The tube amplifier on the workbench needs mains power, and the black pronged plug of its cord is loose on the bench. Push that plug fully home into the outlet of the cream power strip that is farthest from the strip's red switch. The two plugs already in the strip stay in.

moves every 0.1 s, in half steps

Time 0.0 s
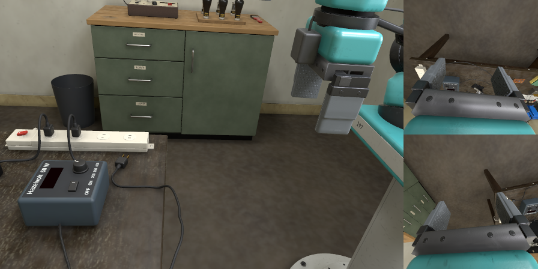C530 R544523469499600500502500400094 L544545337501600500502500400094

L500500500500500500460
L495500503500502500460
L487498506500506500460
L474496515502514501460
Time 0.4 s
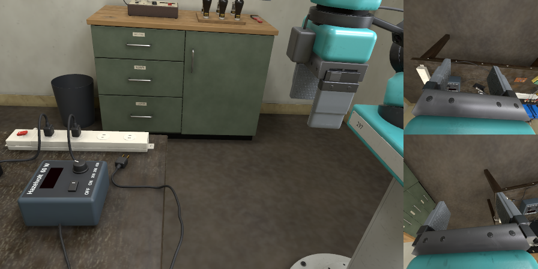C530 R544523469499600500502500400094 L542544338500600500498500400071

L463494522503522503467
L451492526503528503500
L441492531503532503500
L436494536505534504500
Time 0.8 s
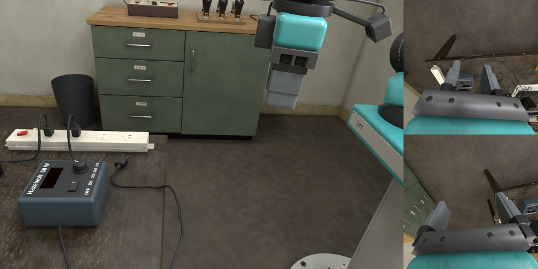C530 R544523469499600500502500400094 L531543345499600503477503403042

L435498538505536504500
L435502538503536503500
L435506538503536503500
L433514539506536502500
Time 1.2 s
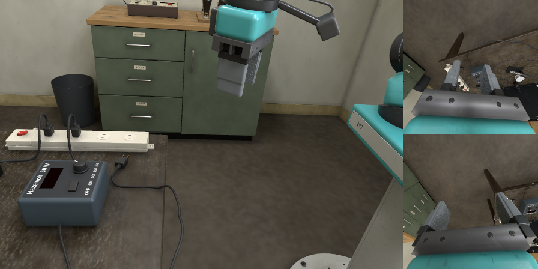C530 R544523469499600500502500400094 L516543353498600507450505413042

L435520538506534502500
L435526538505534504500
L433534539505536504500
L433542537504536501500
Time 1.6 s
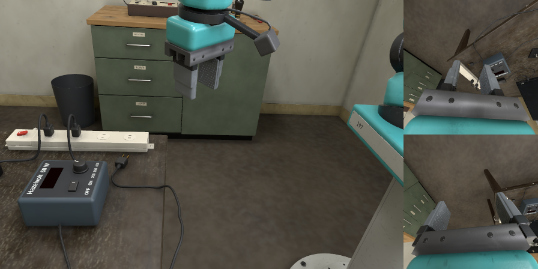C530 R544523469499600500502500400094 L504549360499599511432507427042

L433550539504536501500
L435556538506534502500
L435564538508534502500
L436568536507532504500
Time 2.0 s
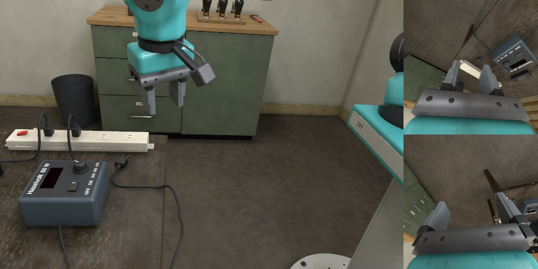C530 R544523469499600500502500400094 L489561369502599515415510449042

L438572536507532504500
L440576535507530504500
L440578535506528506500
L443578534506528508500
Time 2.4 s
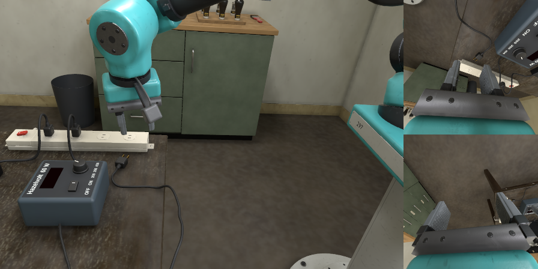C530 R544523469499600500502500400094 L474579378502598520404508473042

L443580534505528510500
L448576529507524511500
L456568526507520511500
L467550518504514508500
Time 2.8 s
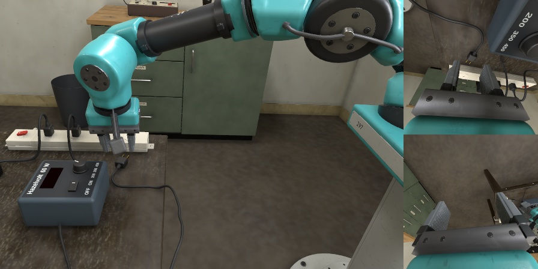C530 R544523469499600500502500400094 L464595384500597525400502491042

L477534513503510505500
L487520506503506505500
hold
hold
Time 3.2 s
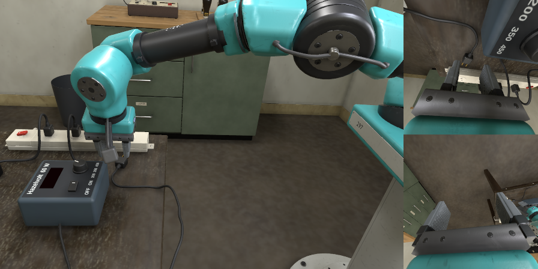C530 R544523469499600500502500400094 L461599385498597526400500495042

hold
hold
L501506503
L502514507
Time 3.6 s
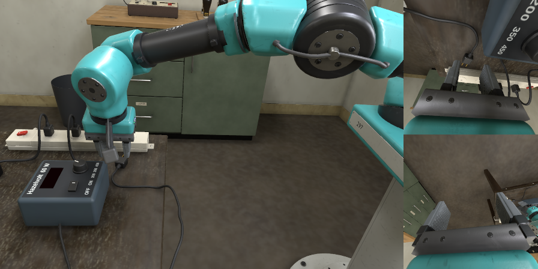C530 R544523469499600500502500400094 L461599386498597526400500494042

L503526509
L503534511
L503538511
L501536511
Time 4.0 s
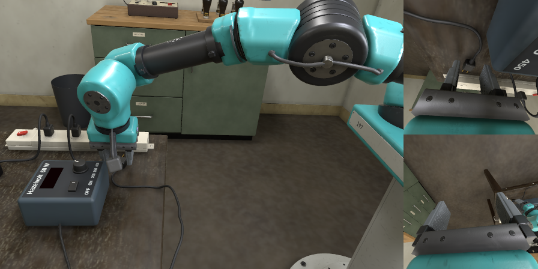C530 R544523469499600500502500400094 L462607388498597526400500494042

L499532508
L500524506500500500460
L501516504500500500460
L499508504500500500463
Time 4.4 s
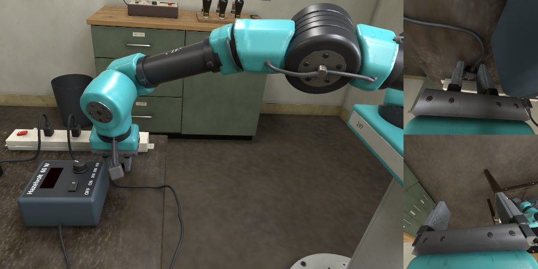C530 R544523469499600500502500400094 L462612389498597526400500494024

hold
hold
hold
hold
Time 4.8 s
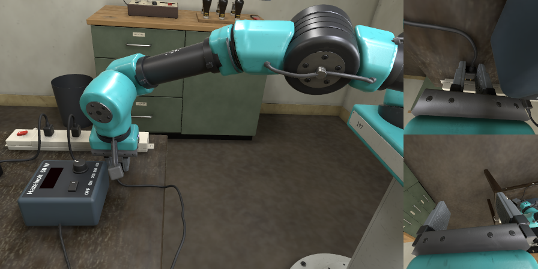C530 R544523469499600500502500400094 L462612389498597526400500494023

L500502500
hold
hold
L503496499498500499500
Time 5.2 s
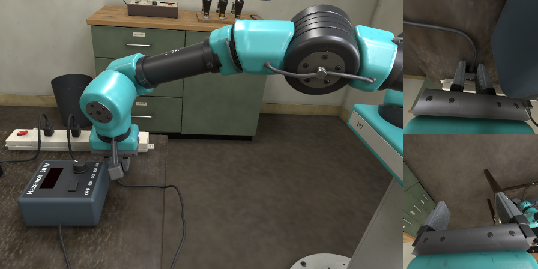C530 R544523469499600500502500400094 L462612389498597526400500494023

L503492499496502501500
L503484499493504502500
L504480499489506503500
L504480499480508504500
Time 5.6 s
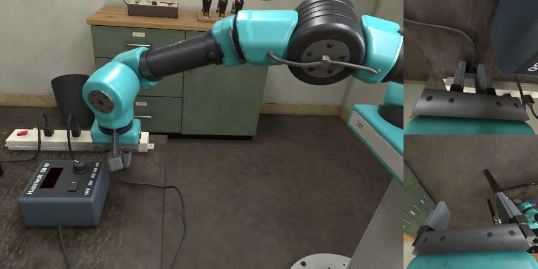C530 R544523469499600500502500400094 L463608389498598519400498498023

L503480503473512504500
L503480505470514507500
L501484504468516508500
L500482506468516508500
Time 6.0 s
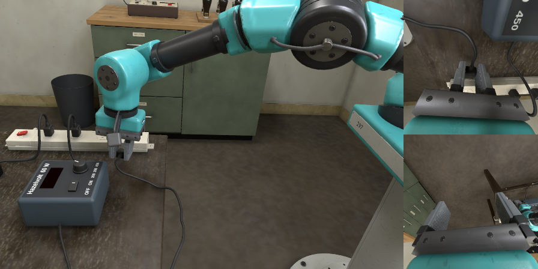C530 R544523469499600500502500400094 L463605390494600500401494508023

L499482508468518508500
L498482506468518508500
L499484508470518509500
L499484508469518511500
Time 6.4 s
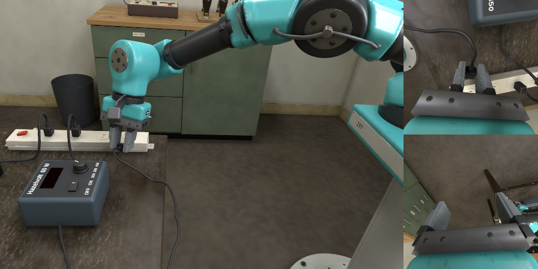C530 R544523469499600500502500400094 L463600391485596475404492526023

L498482508469518511500
L498484508471520512500
L499486508471522512500
L499484510473522512500
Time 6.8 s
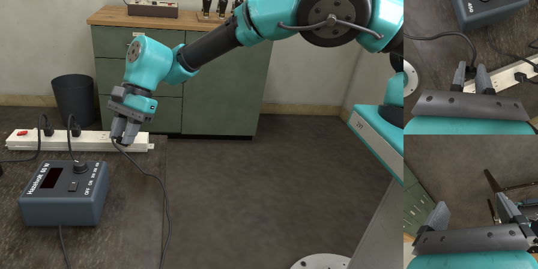C530 R544523469499600500502500400094 L463597393471586457410491543023

L497484510473522512500
L497486510475522513500
L498488512475524513500
L498488514477526513500
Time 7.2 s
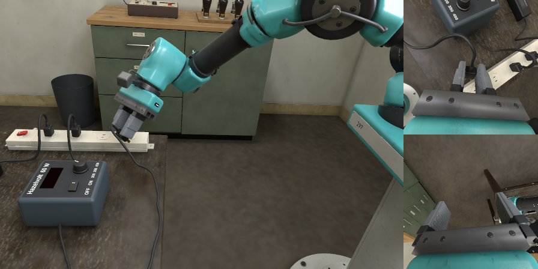C530 R544523469499600500502500400094 L462594396455573448420493560023

L498488514477526513500
L496488513479526514500
L495490515481528513500
L497492516483530513500
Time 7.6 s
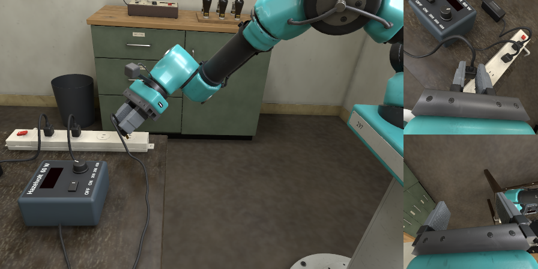C530 R544523469499600500502500400094 L461591399437559449435496576023

L499494516484530516500
L498494518486530517500
L498494520489532515500
L498496520489532515500
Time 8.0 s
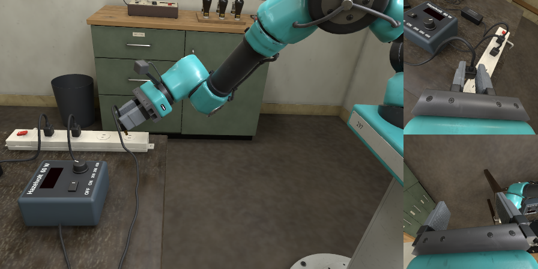C530 R544523469499600500502500400094 L461590404420546461455498589023

L498498518490532518500
L499498521492532516500
L499498521492534516500
L500502519495530515500
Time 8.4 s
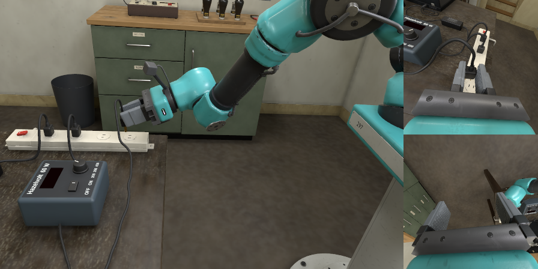C530 R544523469499600500502500400094 L461589408409535477475499597023

L501506517496528513500
L501512515496522511500
L501514511498514508500
L501514504499508504500
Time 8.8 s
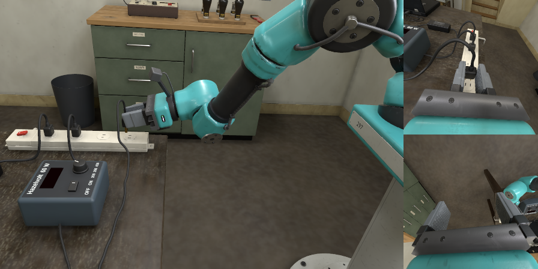C530 R544523469499600500502500400094 L461592411404527491491500600023

L500508500
L500504500
hold
hold
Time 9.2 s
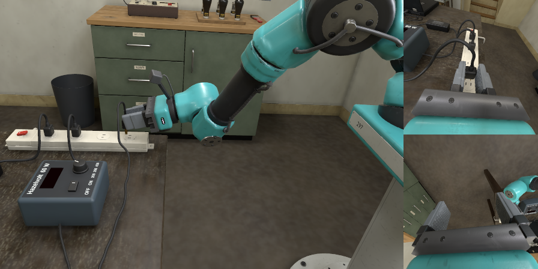C530 R544523469499600500502500400094 L461593411404526493492500600023

L500502500
L501504503
L505506504
L507508504
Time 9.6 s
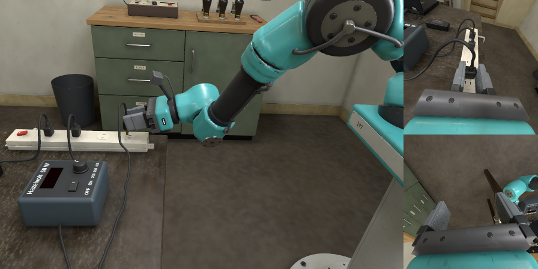C530 R544523469499600500502500400094 L462594411404526493492500600023

L505510504
L505510504
L504510501
L502510501
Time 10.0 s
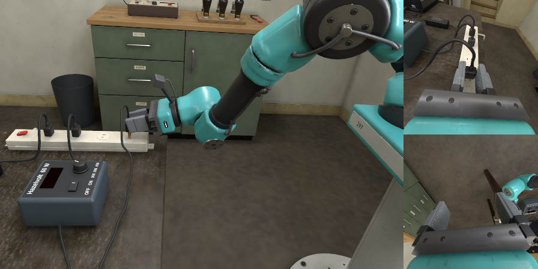C530 R544523469499600500502500400094 L463596412404526493492500600023

L500510500
L500510500
L500510500
L500510500
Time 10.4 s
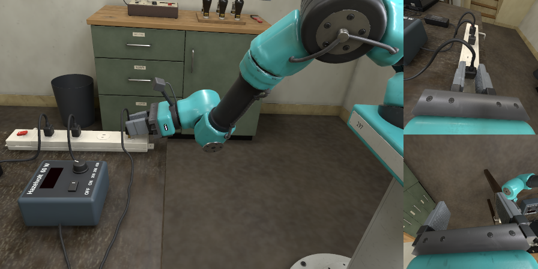C530 R544523469499600500502500400094 L463598412404526492492500600023

L500510500
L500510500
hold
hold
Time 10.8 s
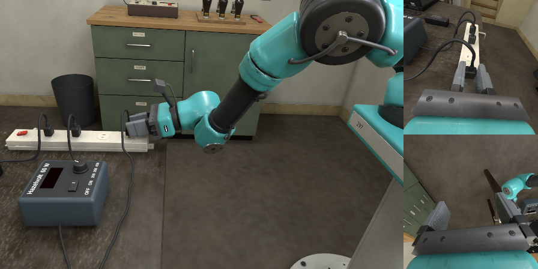C530 R544523469499600500502500400094 L463598412404525492492500600023

hold
L500510500
L502516501
L503524499501500496500
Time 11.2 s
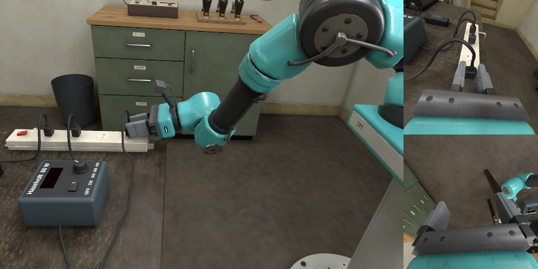C530 R544523469499600500502500400094 L463599412403525492492500600023

L503532499500500494500
L504540499501502492500
L505544497
L505546497501500490500
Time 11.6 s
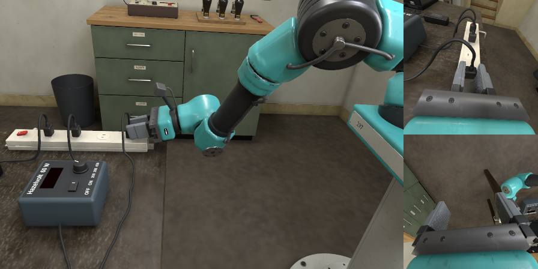C530 R544523469499600500502500400094 L463600412403524493492500600023

L507550498
L507552498500500487500
hold
hold
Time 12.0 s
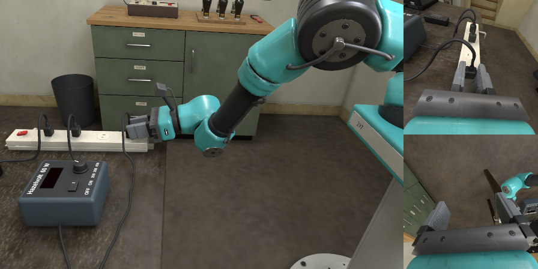C530 R544522469499600500502500400094 L463600412403524493492500600023

L505544497
L503536497499500489500
L503522499501500492500
L501508498500500494500
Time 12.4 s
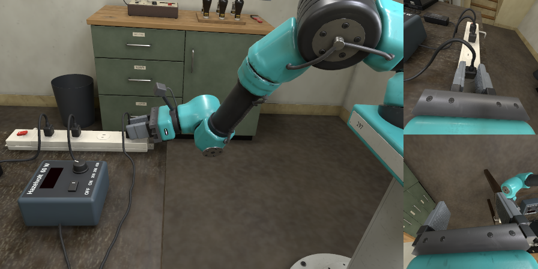C530 R544523469499600500502500400094 L463600412403524493492500600023

L498498499
L498492499499500497500
L500490500
hold
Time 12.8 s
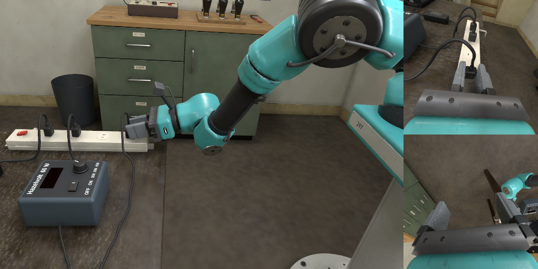C530 R543523469499600500502500400094 L463600412404527493492500600023

hold
L500494500
L500498500499500502527
L501500498
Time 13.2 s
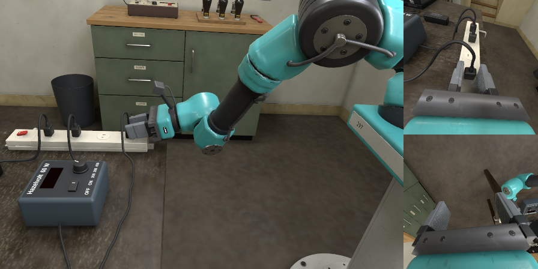C530 R544523469499600500502500400094 L463600412404526493492500600029

hold
hold
hold
hold
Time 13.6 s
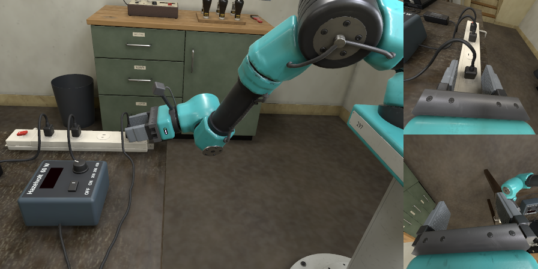C530 R544523469499600500502500400094 L463600412404526493492500600050

L502500501
L506498502
L510496501
L518490502
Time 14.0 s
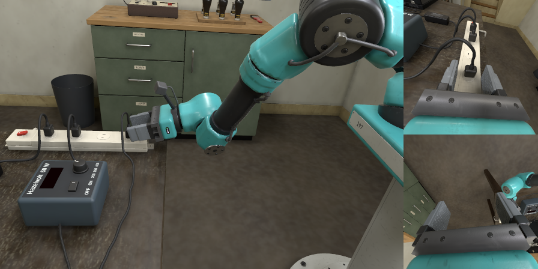C530 R544523469499600500502500400094 L465599412404526492492500600050

L527484502
L535474503
L537466504
L540456505
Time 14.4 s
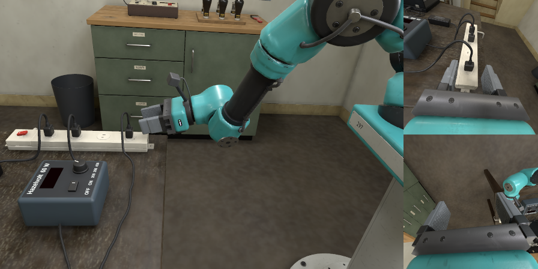C530 R544523469499600500502500400094 L472593413404526493492500600050

L539452502
L535452503
L529460501
L523470501
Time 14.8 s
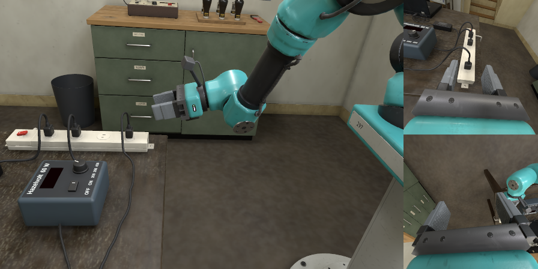C530 R544523469499600500502500400094 L480583413404526493492500600050

L515480501
hold
hold
hold
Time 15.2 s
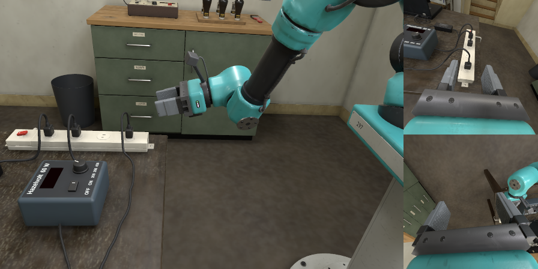C530 R544523469499600500502500400094 L481582413404526492492500600050

hold
hold
hold
hold
